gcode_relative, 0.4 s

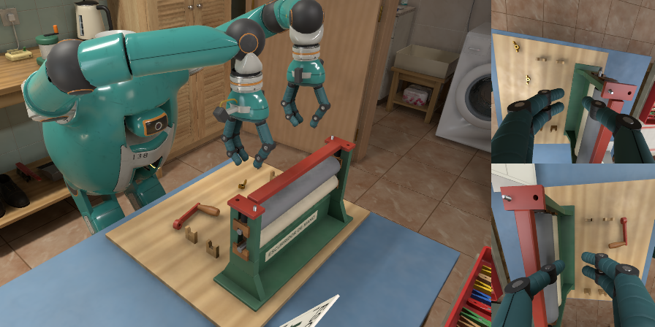R 584 -92 253, 10 -2 -99, -99 0 -10, 24, tips 0 -21 145, 12 20 146, -12 21 146. L 580 128 260, 12 -1 -99, 99 6 12, 26, tips 0 22 145, 12 -21 147, -12 -21 147. Base. Camera 1005 -643 671, -52 67 -53, 78 63 3

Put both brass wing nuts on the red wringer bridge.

T1 G91 G1 X-53.2 Y57.2 Z-56.1 A0.4 B2.3 C0.2 S26.4
T1 M100 (thumb) 0.0 -3.2 1.7
T1 M100 (index) 0.0 2.2 1.2
T1 M100 (middle) 0.0 1.2 1.2
T2 G91 G1 X-67.6 Y28.1 Z-65.9 A0.1 B2.3 C4.9 S25.8
